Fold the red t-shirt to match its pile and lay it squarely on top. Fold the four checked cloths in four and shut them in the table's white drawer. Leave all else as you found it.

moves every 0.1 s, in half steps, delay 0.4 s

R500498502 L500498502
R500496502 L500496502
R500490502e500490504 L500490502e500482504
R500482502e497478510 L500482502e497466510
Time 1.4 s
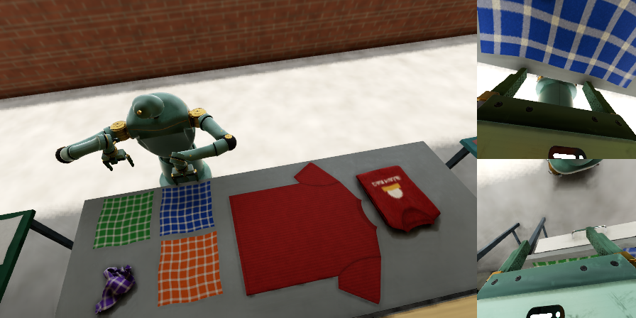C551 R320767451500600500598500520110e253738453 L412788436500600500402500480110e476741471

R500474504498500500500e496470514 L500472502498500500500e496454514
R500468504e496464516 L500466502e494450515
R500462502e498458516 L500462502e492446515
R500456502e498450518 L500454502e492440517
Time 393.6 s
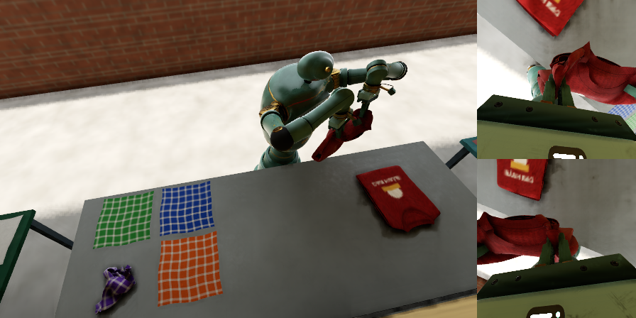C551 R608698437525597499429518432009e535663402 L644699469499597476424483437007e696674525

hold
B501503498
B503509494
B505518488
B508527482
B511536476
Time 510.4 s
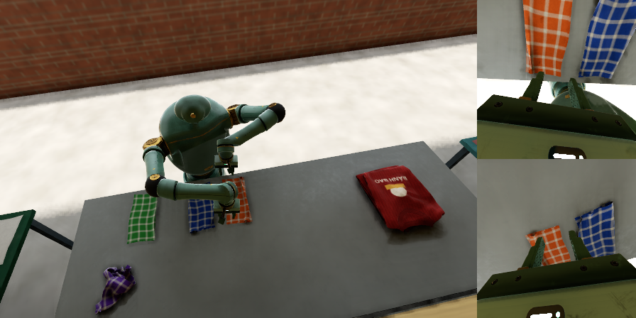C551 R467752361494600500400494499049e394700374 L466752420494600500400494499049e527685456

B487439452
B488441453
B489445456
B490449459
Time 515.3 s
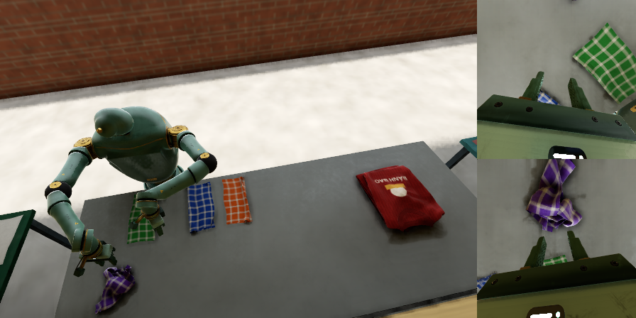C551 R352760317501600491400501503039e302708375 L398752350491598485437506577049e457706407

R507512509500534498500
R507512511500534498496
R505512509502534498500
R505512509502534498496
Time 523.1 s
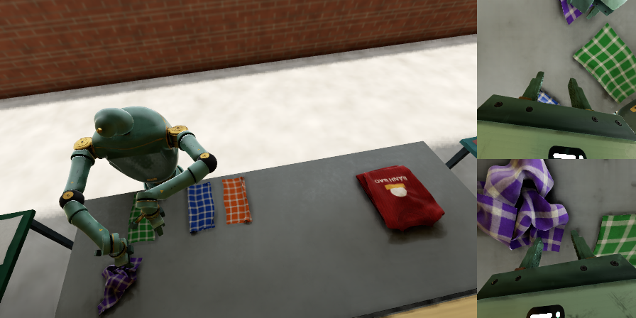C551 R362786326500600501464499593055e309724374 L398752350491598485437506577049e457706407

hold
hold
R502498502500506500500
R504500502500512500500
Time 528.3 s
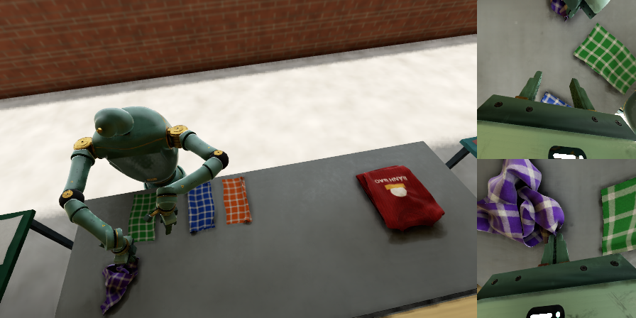C551 R365776326502599489493511599003e306720374 L411747352465591478449501586056e471714419

R500424500488500497500 L532484504492514521500
R502424500484500496500 L530484503494512519503
R502424500482500496500 L526486503494510517500
R502422502484500498500 L524488503496510516500
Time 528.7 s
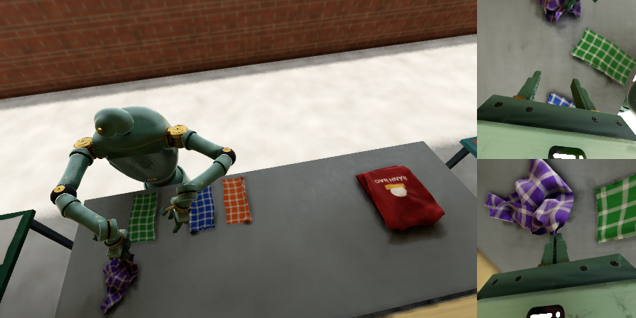C551 R365760326503598482493518598003e303711374 L419744353448582477459500591060e478720427

R502422504484500498500 L522488501496508516500
R502424504486500498500 L520488500496508514500
R504424504486500498500 L518488500494508513500
R504424504488500499500 L518488500497508512504
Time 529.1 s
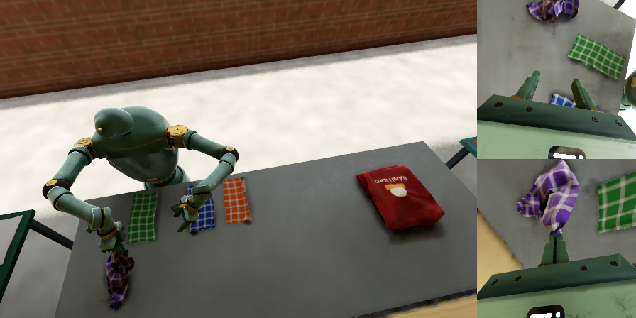C551 R366747326505596472494528596003e300702376 L424741353438575478465499594063e480723431

R504422504488500499500 L518490500497506512500
R504424504488500499500 L516490500497506512500
R503424506488500499500 L514490500497506512500
R503422506488500497500 L514490500497506510500
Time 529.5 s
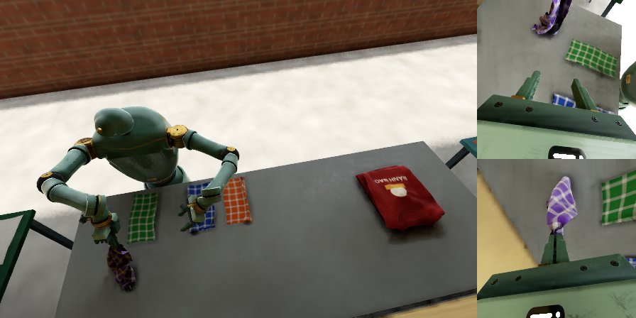C551 R366731327506593463494538592003e300693379 L428739353429568480471499596066e481724432

R503422506488500497500 L514490500497506510500
R503422506488500499500 L514490500497508510503e493514487
R503424506490502499500 L512490499497508510500e490526483
R503424506490500499500 L512490497497506510500e486536480
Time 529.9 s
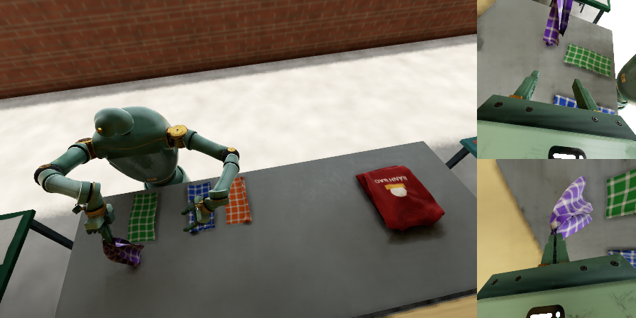C551 R367715328507589455494545589003e301686383 L432737352423561481475499597067e481725432

R501424506490500499500 L512490497497504510500e484538478
R503424506490500499500 L512490499497504508500e482538478
R503436506490500499500 L510492501497504508500e484530478
R502454504492500499500 L506496499499504506500e484522480
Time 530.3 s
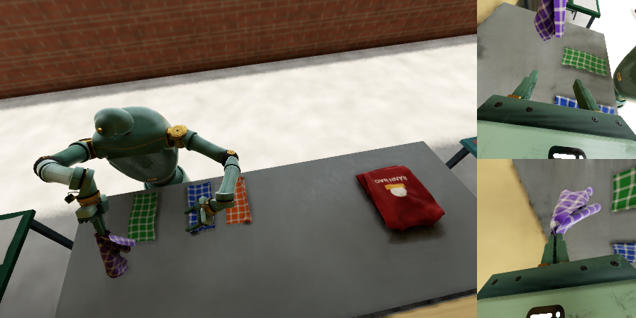C551 R368699329508586449495551586003e304678389 L435735352418555484481499598070e479730429

R500476502 L502498500e489512489
hold
L500498502
hold
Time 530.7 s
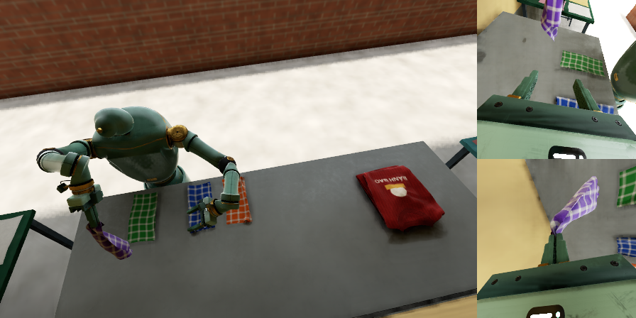C551 R369686330509582444495557582003e308674394 L437734351415550486483500599070e476737425

hold
R498498502
hold
R498498502
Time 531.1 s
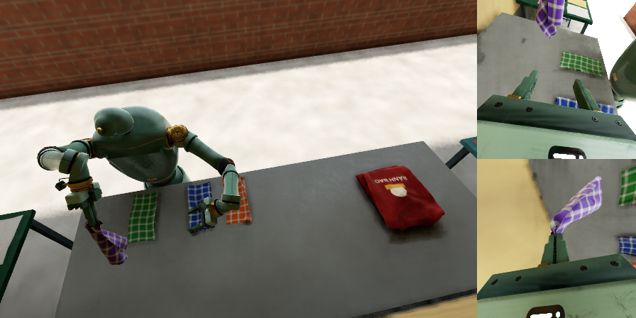C551 R369686330509582444496557582003e308673394 L437734351414550486484500599070e475737424

hold
hold
hold
hold
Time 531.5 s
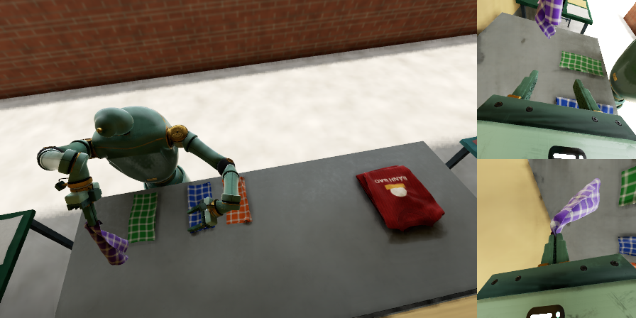C551 R368685330509582444496557582003e308673394 L437734351414550486484500599070e475737424

hold
hold
hold
hold
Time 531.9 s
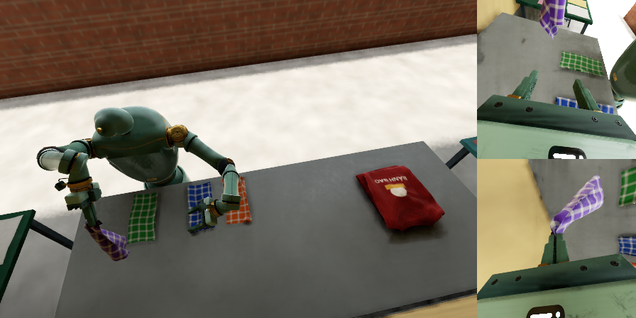C551 R368685330509582444496557582003e308673394 L437734351414550486484500599070e475737424

hold
hold
hold
hold
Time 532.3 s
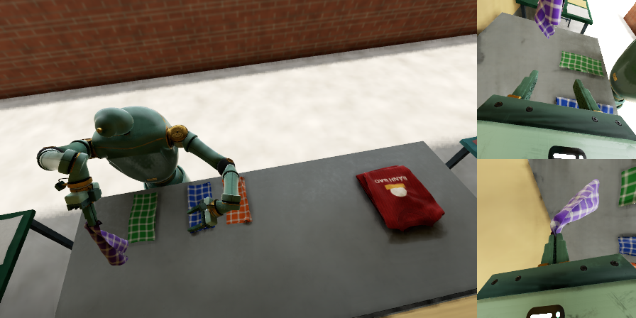C551 R368685330509582444496557582003e308673394 L437734351414550486484500599070e475737424

hold
hold
hold
hold
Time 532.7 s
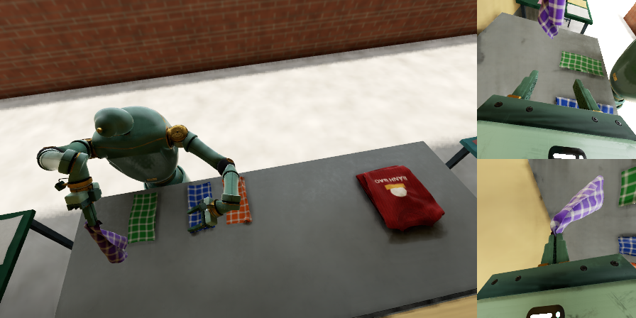C551 R368685330509582444496557582003e308673394 L437734351414550486484500599070e475737424

hold
hold
hold
hold
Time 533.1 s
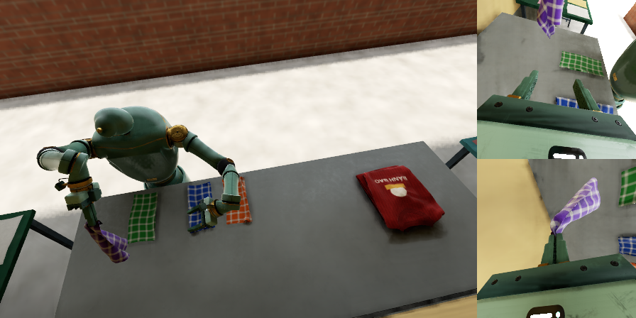C551 R368685330509582444496557582003e308673394 L437734351414550486484500599070e475737424

hold
hold
hold
hold
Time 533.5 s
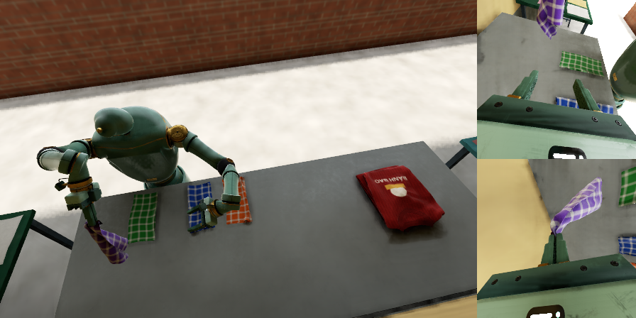C551 R368685330509582444496557582003e308673394 L437734351414550486484500599070e475737424

hold
hold
hold
hold
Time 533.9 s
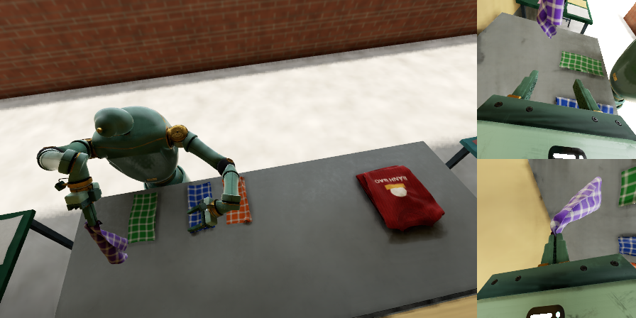C551 R368685330509582444496557582003e308673394 L437734351414550486484500599070e475737424

hold
hold
R500498502500494504500 L494498501500498500500
R500498502499488510500 L488498501498496502500
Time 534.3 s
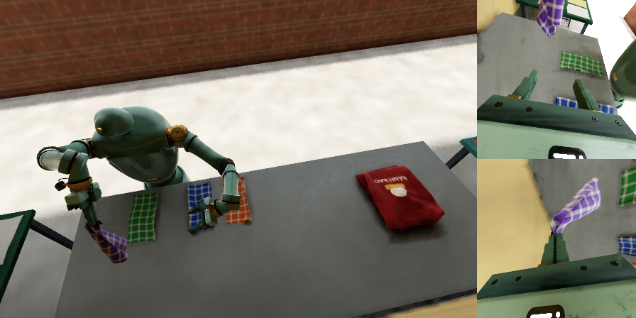C551 R368685330509582444496557582003e308673394 L437734351414550486484500599070e475737424

R500498502496480514500 L480496502498494502500
R500496502496474518500 L476494501498494502500
R498496502496470520500 L474496501500492502500
R500498502497470522500 L474496501500492502497
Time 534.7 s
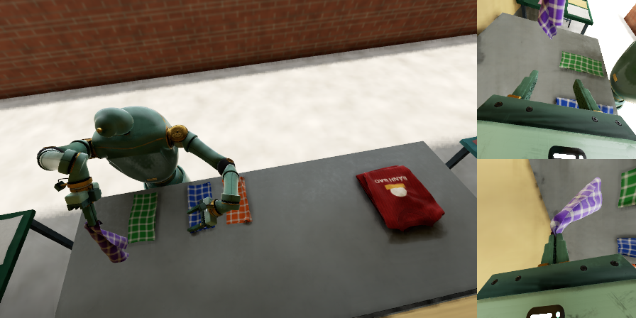C551 R368685330509582444490557582003e308673394 L436734351414550485483500598070e475738425

R500498502497470522500 L473496503498492504500
R500496502497470522500 L471494503498492504500
R498496502496470520500 L471496503498492502500
R500496502496470520500 L472494501498492502500
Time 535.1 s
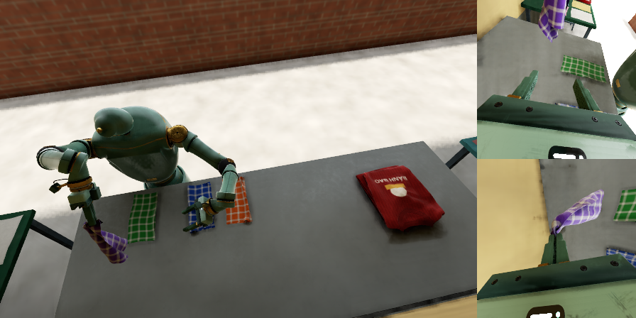C551 R368685330509582443466556576003e308672394 L431733351415548480477500597067e476740427

R500498502495470522500 L474496501500492504500
R500498502497470522500 L474496501500492504500
R500498502497470522500 L474496501500492502500
R500498502498470520500 L472494501498494502497
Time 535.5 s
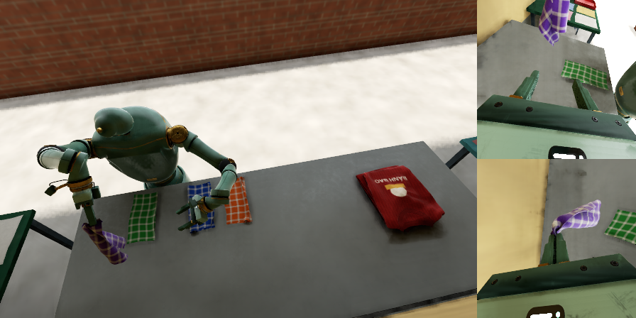C551 R368685330509582443443551564003e308672395 L425732351415547474471501596067e476743429

R500498502496470520500 L471494503498494504497
R498498500496470520500 L473494503498492504500
R498498502497470522500 L474496501500492502500
R500498502497470522500 L474496501500492502500
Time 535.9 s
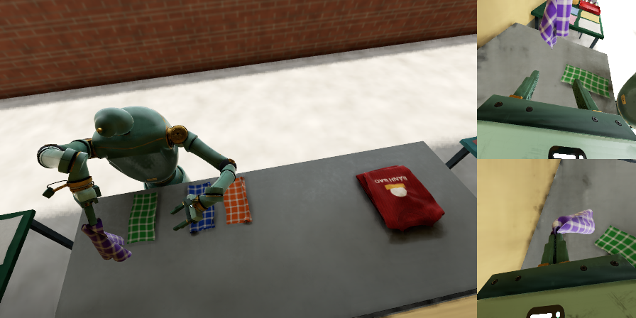C551 R369685331509582443423542548003e308671396 L419732351416545470466501594064e476745429

R502498502497470522500 L474496501498492502500
R500498502496470520500 L473496503498492504500
R498498502496470520500 L473496503500492504500
R498498500496470520500 L474496501500492502500
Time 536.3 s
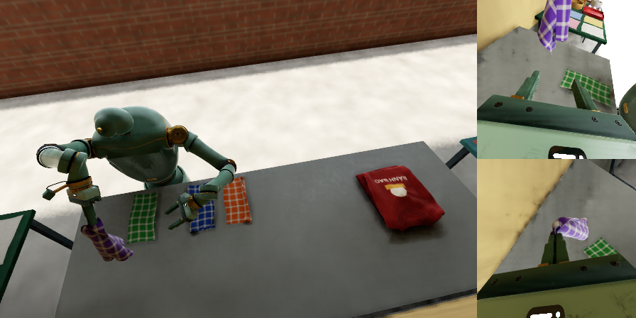C551 R368685330509582444408528526003e308671396 L413731351417543464460501592064e476746430

R500500502497470522500 L474496501498492502500
R500500502497472522500 L474496501498492502497
R500498502497472522500 L474496501500492502500
R500498502495470522500 L474494501500492502500
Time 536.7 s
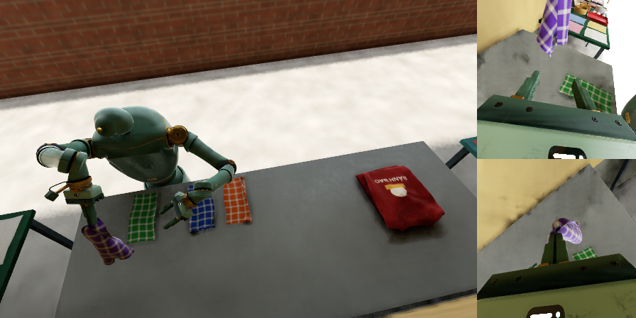C551 R368685330510582443402517507003e308671396 L409730351419542459455500590064e476748430

R500498502495470522500 L473494503498492504500
R498498502498470520500 L473494503498494504500
R500498502498470520500 L476496501498494502500
R498498500498470520500 L476496501498492502500
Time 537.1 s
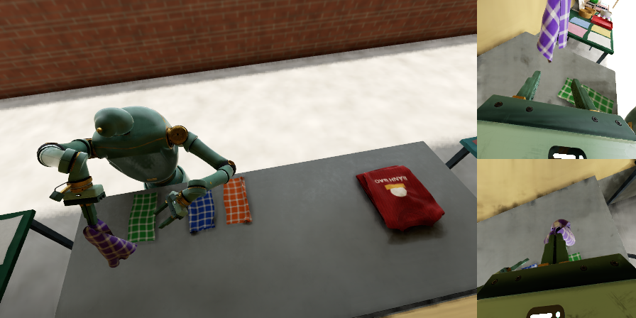C551 R369685331509582443401499483003e309670397 L402730351421540454450500586061e475748430

R498498500498476518500 L478496501
R500498502499482512500 L484498502500496502500
hold
R500500502498498502500 L498498502
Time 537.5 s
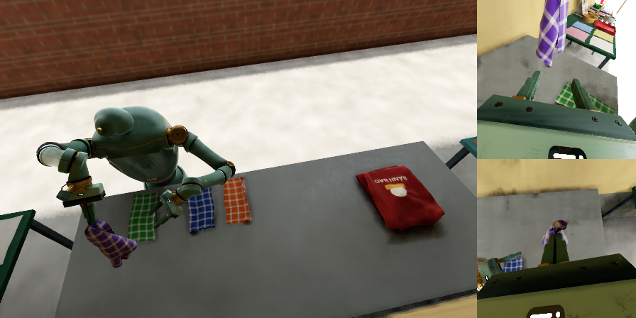C551 R368685330509582444407486465002e308670397 L398729351422538450446501584061e474749429

hold
R500498502500500500500
hold
hold
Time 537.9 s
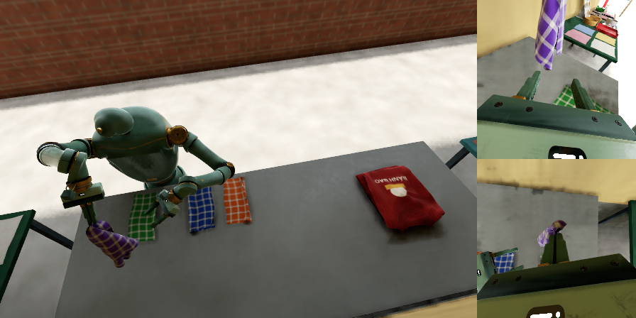C551 R368685330509582443411481458002e308670397 L396729352423537448444500583061e474749428

hold
hold
L500500502
hold
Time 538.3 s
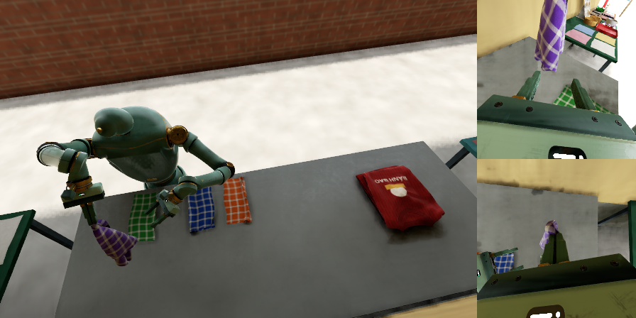C551 R368685331509582443411481458002e308670397 L396729352423537448444500583061e474749428

hold
hold
hold
hold
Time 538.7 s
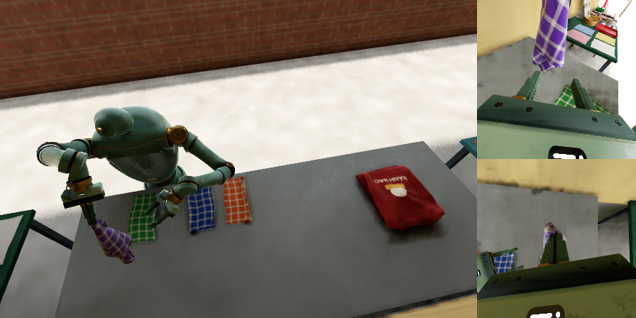C551 R368685331509582443411481458002e308670397 L396729352423537448444500583061e474749428

hold
hold
hold
hold
